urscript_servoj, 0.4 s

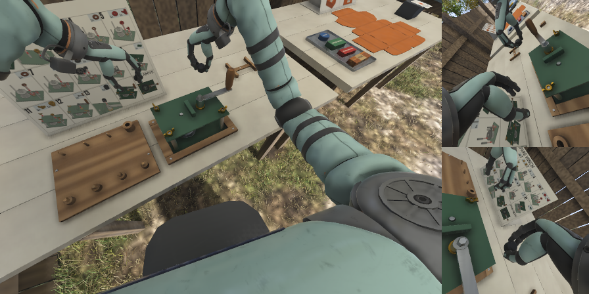R joints 66 26 -11 98 97 -128 46, 563 -92 175, 1 0 -100, 69 72 0, 17, tips 13 24 104, 20 54 106, 6 54 105. L joints 74 53 -37 101 109 -92 31, 542 112 170, 0 0 -100, -58 81 0, 39, tips 12 -13 105, 20 -65 106, 5 -65 105. Torso joints 205. Base. Camera 152 -20 456, 43 -17 -89, -28 -96 5
servoj([1.1526, 0.4487, -0.1988, 1.7050, 1.6978, -2.2356, 0.8061]) # right
rq_move(200) # right
set_thumb([0.013, 0.024, 0.104]) # right
set_index([0.020, 0.054, 0.106]) # right
set_middle([0.006, 0.054, 0.105]) # right
servoj([1.2878, 0.9223, -0.6536, 1.7642, 1.8996, -1.6139, 0.5423]) # left
rq_move(132) # left
set_thumb([0.012, -0.013, 0.105]) # left
set_index([0.020, -0.065, 0.106]) # left
set_middle([0.005, -0.065, 0.105]) # left
set_torso([0.205])
set_base([0.000, 0.000, 0.0000])

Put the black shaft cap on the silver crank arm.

servoj([1.1164, 0.5103, -0.3134, 1.9870, 1.8169, -2.3014, 1.1354]) # right
rq_move(247) # right
set_thumb([0.014, 0.034, 0.101]) # right
set_index([0.019, 0.049, 0.104]) # right
set_middle([0.005, 0.049, 0.103]) # right
servoj([1.2883, 0.9212, -0.6538, 1.7619, 1.8993, -1.6140, 0.5410]) # left
set_thumb([0.013, -0.014, 0.105]) # left
set_base([0.000, 0.000, 0.0001])
